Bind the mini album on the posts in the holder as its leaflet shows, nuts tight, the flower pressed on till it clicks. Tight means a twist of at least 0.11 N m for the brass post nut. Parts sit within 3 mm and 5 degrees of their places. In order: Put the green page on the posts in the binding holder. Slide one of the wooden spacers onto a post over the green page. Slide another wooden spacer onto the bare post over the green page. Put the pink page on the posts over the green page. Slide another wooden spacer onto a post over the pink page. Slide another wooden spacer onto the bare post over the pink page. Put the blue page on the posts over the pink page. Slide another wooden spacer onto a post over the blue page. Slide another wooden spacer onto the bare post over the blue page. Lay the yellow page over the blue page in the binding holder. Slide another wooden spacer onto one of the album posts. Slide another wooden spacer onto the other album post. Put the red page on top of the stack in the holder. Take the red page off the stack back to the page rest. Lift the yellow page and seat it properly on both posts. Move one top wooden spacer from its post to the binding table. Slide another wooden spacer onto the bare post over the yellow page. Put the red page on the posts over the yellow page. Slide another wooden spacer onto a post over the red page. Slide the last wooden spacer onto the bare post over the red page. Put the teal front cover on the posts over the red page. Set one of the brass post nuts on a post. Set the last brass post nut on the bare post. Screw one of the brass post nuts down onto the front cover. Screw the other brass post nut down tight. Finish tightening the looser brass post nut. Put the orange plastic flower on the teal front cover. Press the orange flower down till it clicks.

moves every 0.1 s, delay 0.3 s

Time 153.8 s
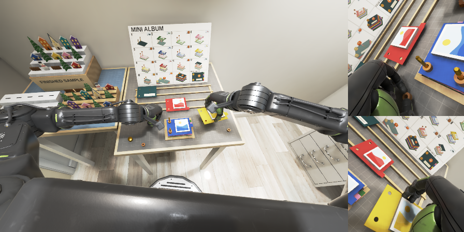C557 R540615329500600500472500596062t515509624i524585626m507585625r490543556l478541551e618570276 L477637328500600500456500410003t518466606i518441608m507455562r490457556l478458551e391580290 E505557

L500506499
L500504499t500496499i501505498
Lt500499499i500502499
Lt500501500i500499500
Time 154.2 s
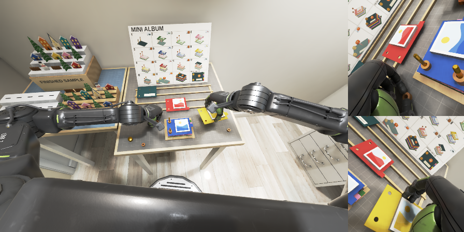C557 R540615329500600500472500596062t515509624i524585626m507585625r490543556l478541551e618570276 L477639328500600500456500410003t518466606i518441608m507455562r490457556l478458551e391581290 E505557

Lt500504501i499497500
Lt500506501i499495500
Lt500507500i499493499m500501505r500502504l500502504
Lt500503500m500502507l500501503
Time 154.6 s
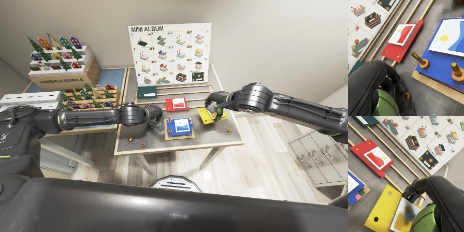C557 R540615329500600500472500596062t515509624i524585626m507585625r490543556l478541551e618570276 L477640328500600500456500410004t517467606i518440608m507455562r490457556l478458551e391581290 E505557

Li500497500m500502507r500502507l501502506
L500498499m500500506r500500504l500500503
L500493499m500500505r500500504l500500503
L500485499l500500502
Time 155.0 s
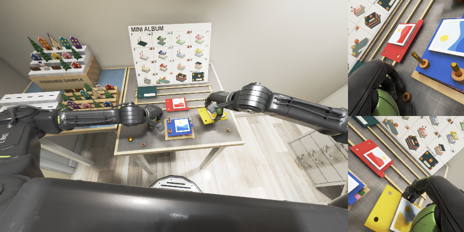C557 R540615329500600500472500596062t515509624i524585626m507585625r490543556l478541551e618570276 L477640328500600500456500410013t517473606i517433607m507456568r490459559l478460554e391581290 E505557

L501476498r500501503
L505470495
L514471485500496500500l501500501
L524475474500493499500e526501521
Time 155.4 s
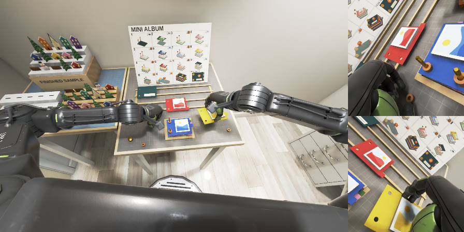C557 R540615329500600500472500596062t515509624i524585626m507585625r490543556l478541551e618570276 L477637328500600500456500410013t517473606i518433608m507457574r490459564l478460558e391580290 E505557

L529479470500492499500
L528483472500493500500
L521488479500495500500l500501501
L513491486500497500500
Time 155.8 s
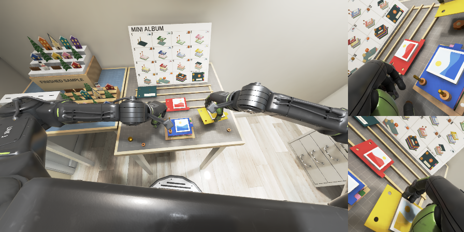C557 R540615329500600500472500596062t515509624i524585626m507585625r490543556l478541551e618570276 L485624320501600500463501407013t517473606i518433608m507457574r490460566l479460559e396578296 E505557

L505495493
hold
hold
hold
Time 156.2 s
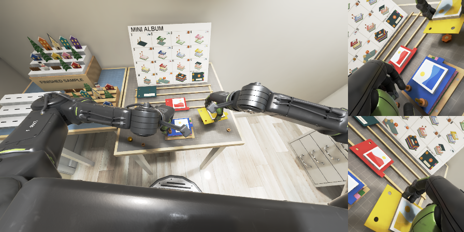C557 R539615329500600500472500596062t515509624i524585626m507585625r490543556l478541551e617570276 L493619312501600501469501405013t517473606i518433608m507457574r490460566l479461560e409582303 E505557

L501508498499499500500
L502516497
L501521497
L500523498
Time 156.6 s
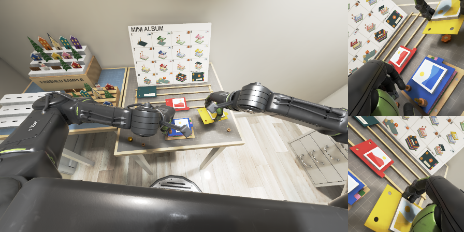C557 R540615329500600500472500596062t515509624i524585626m507585625r490543556l478541551e618570276 L493619312500600500469500405013t517473606i518433608m507457574r490460566l479461560e410582304 E505557

Ri500495500m499494500l500501500 L499519498
L499512499
L500506499
L499501499500500501500e501497502
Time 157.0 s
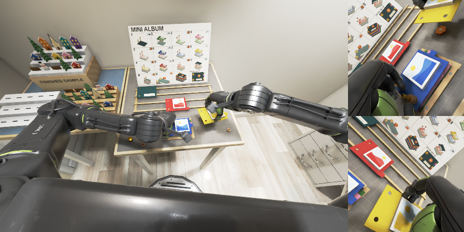C557 R540615329500600500472500596062t515509624i524585626m507585625r490543556l478541551e617570276 L493629311500600499470499405013t517473606i518433608m507457574r490460566l479461560e410587301 E505557

hold
Lt500495500i500505500
hold
L500499499i500505500
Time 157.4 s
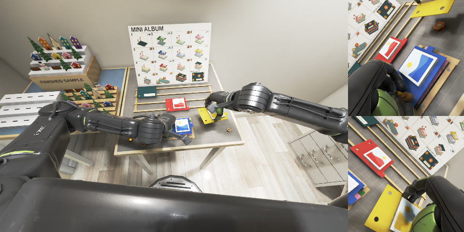C557 R540615329500600500472500596062t515509624i524585626m506585625r490543556l478542551e617570276 L493632311500600499470499405013t517473606i518433608m507457574r490460566l479461560e410588300 E505557

Li501505500
Lt500499500i501505500
Lt500498500i501505500
Lt500497500i500500499
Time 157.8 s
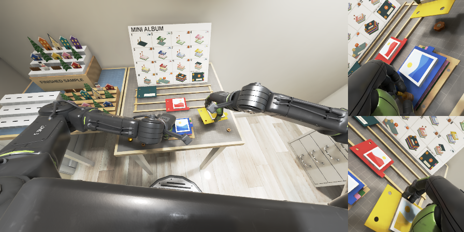C557 R540616329500600500472500596062t515509624i524585626m506585625r490543556l478542551e617570276 L493632311500600499470499405006t517468607i518438608m507457574r490460566l479461560e410588301 E505557

Lt500500499i500501499
Lt500499498i500504498m500500499r500500499l500499499
Lt501497498i501506498m500500497r500500497l501500497
Lt501495498i501507497l501500497
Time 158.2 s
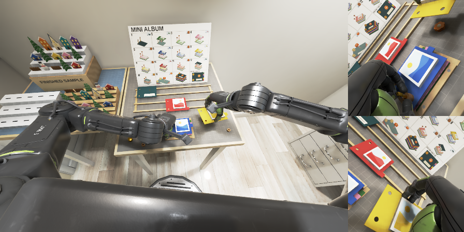C557 R540616329500600500472500596062t515509624i524585626m506585625r490543556l478542551e617570276 L493631311500600499470499405003t517466607i518441608m507457574r490460566l479461560e410588301 E505557

L499496499m500500497r500500497l501500497
L499492499t500495498i501507497m500500497r500500497l501500497
L500489499m500500497r500500497
L500487499m500500497r500500497l500500498
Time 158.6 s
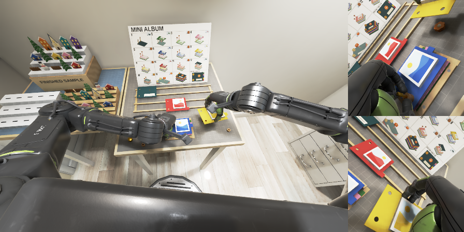C557 R539616329500600500472500596062t515509624i524585626m506585625r490543556l478542551e617570276 L493631311500600499470499405002t518466606i518442608m507457571r490460563l479461557e410588301 E505557

L500484499m500500497r500500497l500500498
L498482499
L492481501500502499500m500500497r500499498l500499498
R498499499 L484482505500504500500
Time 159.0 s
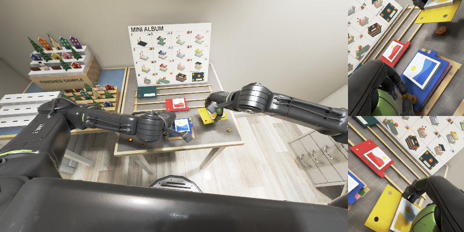C557 R539616329500600500472500596062t515509624i524585626m506585625r490543556l478542551e617570276 L493627311499600499470499405002t518466606i518442608m507457567r490460560l479461554e410586302 E505557

R490499497500501500500 L470488510500506500500
R480500494500503500500 L457495514500508500500m500499499r499499499l500499499e444474470
R465500490501505500500 L451498515500510500500
R454501487501507500500 L451498515500510499500
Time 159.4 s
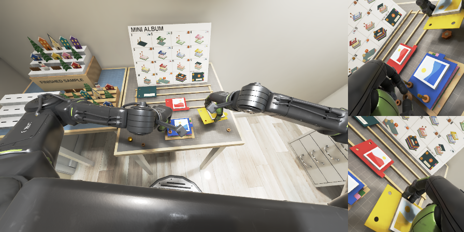C557 R539616329500600500472500596062t515509624i524585626m506585625r490543556l478542551e617570276 L490620313500600499467499406002t518466606i518442608m507457564r491460558l479460552e406581302 E505557

R449501486501508500500e452516539 L452498515500510499500m500499499r500498499l500499500
R451501486501508500500e448513536 L456498514501509500500
R463500489501506499500 L468498511501507500500
R476500492501504500500 L480499506500504500500
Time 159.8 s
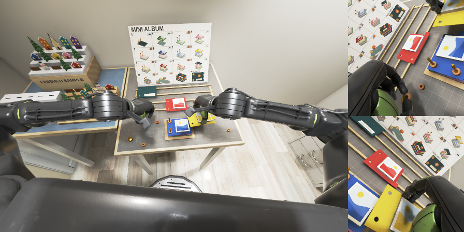C557 R523616325499600501481499598062t515509624i524585626m506585625r490543556l478542551e607575287 L468619320500600499452499412003t518466606i518442608m507456563r490459557l478459551e383570285 E505557

R490500496 L492499502
hold
R501499499
hold
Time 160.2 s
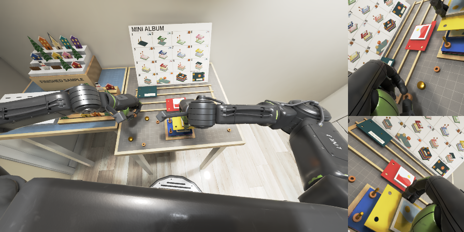C557 R509617321499600502489498599062t515509624i524585626m506585625r490543556l478542551e589579298 L456618324500600499445500417003t518466606i518442608m507455562r490457556l478458551e374563271 E505557

L500499499
hold
R502499499
hold
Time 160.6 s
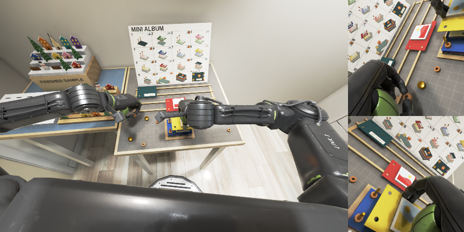C557 R508617321499600502489498599062t515509624i524585626m506585625r490543556l478542551e587580298 L455618324500600499445499417003t518466606i518442608m507455562r490457556l478458551e373563270 E505557

hold
hold
R496499499500500499500
R490498498
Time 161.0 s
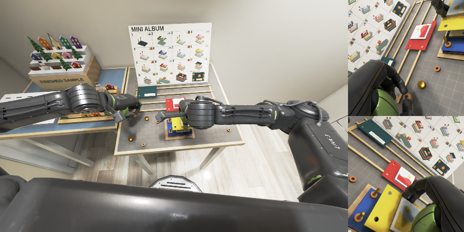C557 R508617321499600502489498599062t515509624i524585626m506585625r490543556l478542551e588580298 L455618324500600499445499417003t518466606i518442608m507455562r490457556l478458551e373563270 E505557

R489499498500500499500
R490501498500500499500
R494501498
R498501499
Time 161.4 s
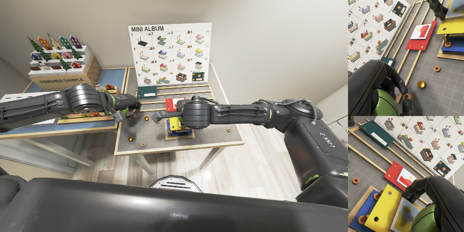C557 R506617320500600502489498599062t515509624i524585626m506585625r490543556l478542551e585580299 L455618324500600499445499417003t518466606i518442608m507455562r490457556l478458551e373563270 E505557

R500500499
hold
hold
R501500499501499500500
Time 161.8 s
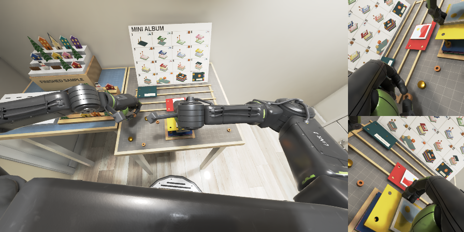C557 R503618320501600502489498599062t515509624i524585626m506585625r490543556l478542551e581581301 L455618324500600499445499417003t518466606i518442608m507455562r490457556l478458551e373563270 E505557

R501501499502499500500
R501501499
R501501499
R501502499
hold
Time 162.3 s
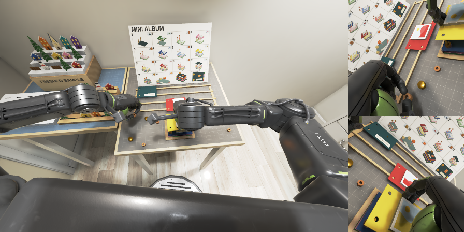C557 R503618320501600503488497599062t515509624i524585626m506585625r490543556l478542551e582581300 L455618324500600499445499417003t518466606i518442608m507455562r490457556l478458551e373563270 E505557

R500500499 Li502507496
hold
hold
hold
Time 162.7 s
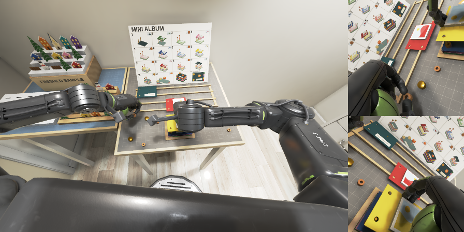C557 R503619320501600504488496599062t515509624i524585626m506585625r490543556l478542551e582582300 L455618324500600499445499417003t518466606i518442608m507455562r490457556l478458551e373563270 E505557

R501504498
R502509498500501500500
R502512499
R501513499e500503498
